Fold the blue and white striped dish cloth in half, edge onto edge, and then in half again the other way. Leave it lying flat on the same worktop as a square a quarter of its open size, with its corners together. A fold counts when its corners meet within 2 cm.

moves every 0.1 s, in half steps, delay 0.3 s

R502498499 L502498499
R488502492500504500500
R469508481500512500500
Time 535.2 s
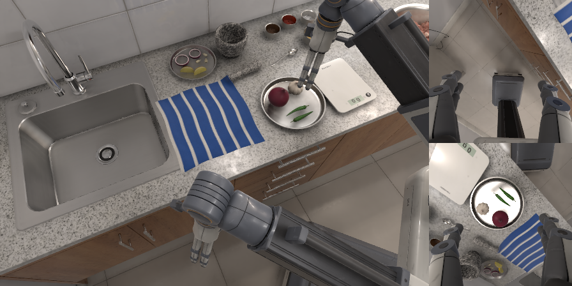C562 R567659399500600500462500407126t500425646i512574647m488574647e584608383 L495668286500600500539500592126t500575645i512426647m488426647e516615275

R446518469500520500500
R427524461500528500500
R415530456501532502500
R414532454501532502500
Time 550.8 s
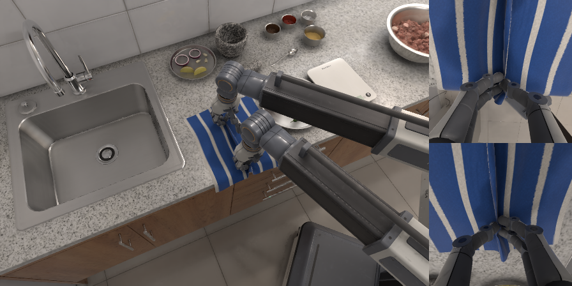C562 R503709385494599508408497461000t500490645i512504646m488503647e530647370 L522709345497600505593501538000t500508645i512497647m488496646e540647323

hold
R500502500 L500504497
R500500500 L500500497497498500500
R500490500 L502490499
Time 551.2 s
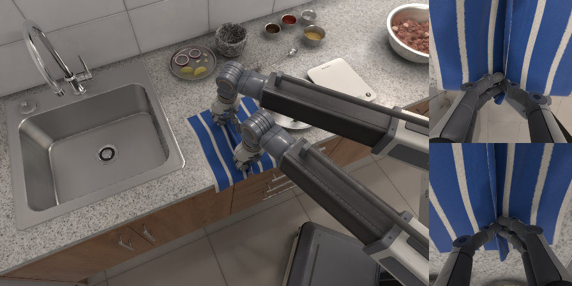C562 R503709385494599508408497461000t500491645i512503646m488502647e530647370 L522709345497600505593501538000t500508645i512497647m488496646e540647323

R502478499 L502478499
R502466499 L502466499
R502460499 L500462497
R502468499 L500470497
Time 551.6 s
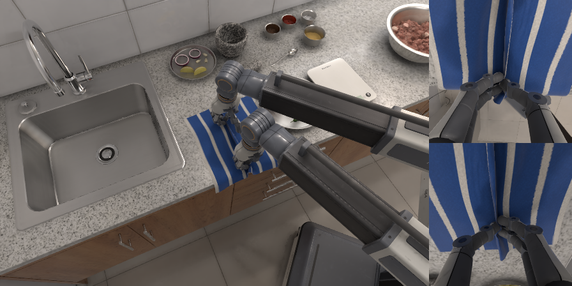C562 R503709385494600508408497461000t500491645i512503646m488502647e530647370 L522708346497600504592501538000t500508645i512497647m488496646e540646324

L502482499
R502494499 L503494497
hold
hold
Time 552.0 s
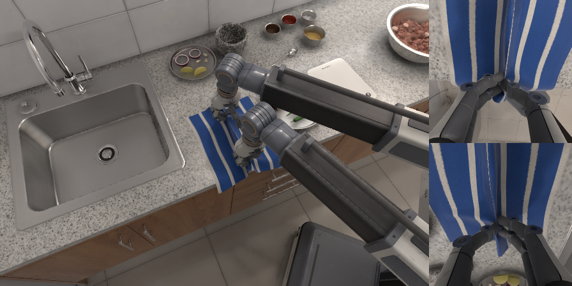C562 R503702385494599508408497461000t500491645i512503646m488502647e531641370 L522702346497600504592501538000t500508645i512497647m488496646e540641324

hold
R495460497494502512500 L493460495498500507500
R487424493489502527500 L482424491497500513500
R476406486487500534500 L473406486496500514500
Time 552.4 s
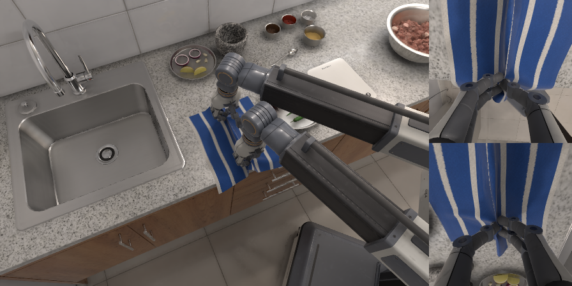C562 R503702385494600508408497461000t500491645i512503646m488502647e531641370 L522702345497600504592501538000t500508645i512497647m488496646e540640324

R462410482487500534500 L462410482494500515500
R450414479487500534500 L448414478494498515500
R441420476487500534500 L439420472493498513500
R432428473487500534500 L431428469493500513500
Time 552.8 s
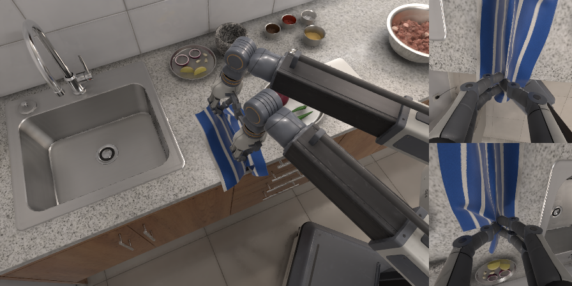C562 R499687383476597500410478463000t500491645i512503646m488502647e536631371 L517687344489599501592510538000t500508645i512497647m488496646e540630323

R425438471487500534500 L423436469494500515500
R426456475487500534500 L423454472494500515500
R439472485487500531500 L438472481493500513500
R488496510494500515500 L488496507496500508500
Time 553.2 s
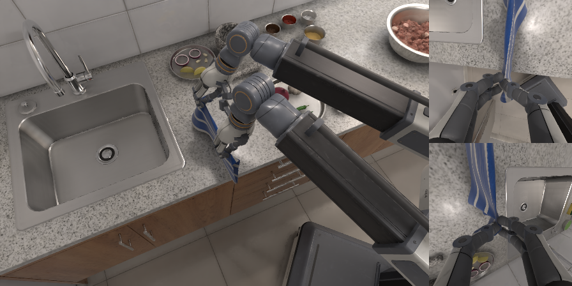C562 R485672378453588491418453467000t500491645i512503646m488502647e537621372 L503671338479598497590521538000t500508645i512497647m488496646e534617322

R538518534503500497500 L538516531
R567530544507500486500 L567530544
R571536543507500484500 L575538545
R573544539506500482500 L574544540
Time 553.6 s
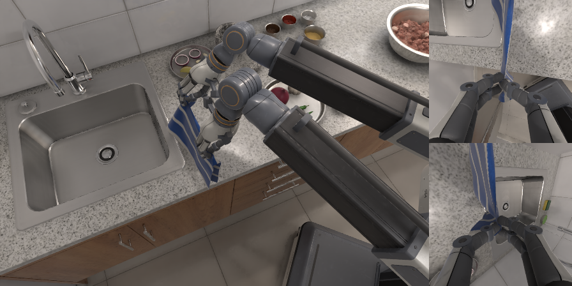C562 R476668377441579486426439470000t500491645i512503646m488502647e535622373 L495667337472596494588528538000t500508645i512497647m488496646e528613322

R575550535506500482500 L575552535
R575558532507500484500 L575560532
R572566529507500484500 L575566532
R572572529507500484500 L574572530
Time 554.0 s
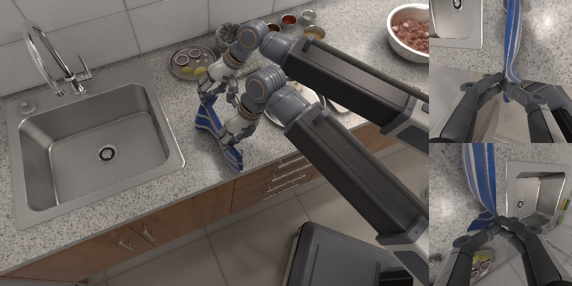C562 R491677386450586489420449467000t500491645i512503646m488502647e543625379 L509676346471596494588529538000t500508645i512497647m488496646e540620329

R570574526506500485500 L572576529
R565572522506500485500 L566574524
R555568520504500486500 L556570521
R544554516504500489500 L544556516
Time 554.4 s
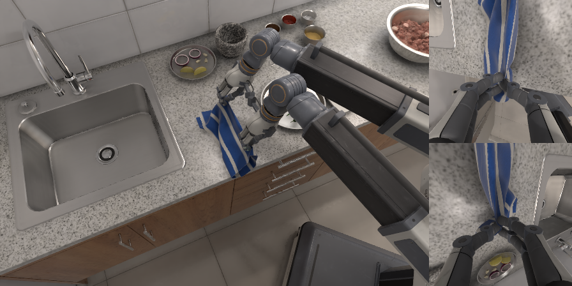C562 R506692393460591494415460465000t500491645i512503646m488502647e551634382 L525691353471596494588529538000t500508645i512497647m488496646e554632335

R533538512504500492500 L533540512
R518520503 L519518505
hold
L502498499
